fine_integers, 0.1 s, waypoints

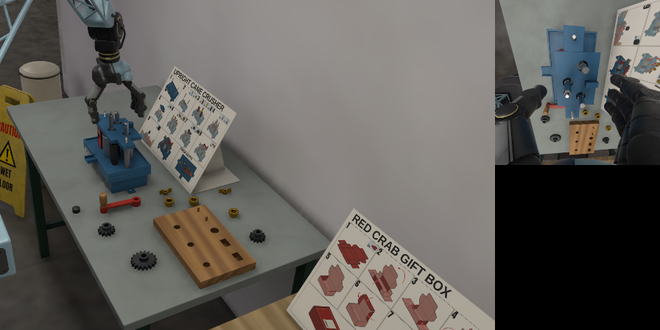R 613 554 223, 9 0 -100, 100 -2 9, 114, tips 0 -70 176, 30 67 178, 0 68 178, -30 67 178. Base. Camera 86 -879 973, 51 69 -52, 83 -54 10
61315,55397,22251,21971,21583,936,11441,0,-6950,17598,3035,6703,17849,0,6821,17832,-3034,6702,17827,0,0,0

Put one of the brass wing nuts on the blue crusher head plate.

61308,55430,22177,21879,21680,952,14352,0,-8714,17765,3034,10973,16649,0,8505,17892,-3034,11142,16630,12,2,0
